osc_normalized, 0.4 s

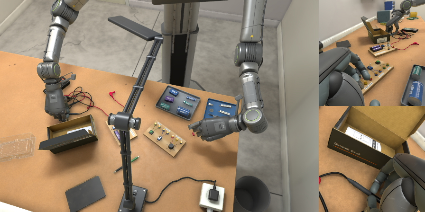R 459 -644 -2, -5 0 -100, 100 0 -5, 0, tips 21 44 129, 22 66 130, 8 52 89, -12 48 78, -25 46 71. L 620 -20 95, -45 -29 -85, -27 95 -18, 27, tips 19 -24 128, 19 -87 130, 8 -52 88, -12 -48 78, -26 -47 71. Camera 1065 -216 960, -54 3 -84, 8 100 -1

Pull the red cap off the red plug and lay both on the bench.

[0.000, 0.000, 0.000, 0.000, 0.000, 0.000, 1.00, 0.006, 0.057, -0.037, 0.009, -0.048, -0.033, -0.003, 0.000, -0.034, 0.000, -0.001, -0.024, 0.004, 0.000, -0.018, 0.000, 0.000, 0.000, 0.000, 0.000, 0.000, 0.52, 0.000, 0.000, 0.000, 0.000, 0.000, 0.000, 0.000, 0.000, 0.000, 0.000, 0.000, 0.000, 0.000, 0.000, 0.000]
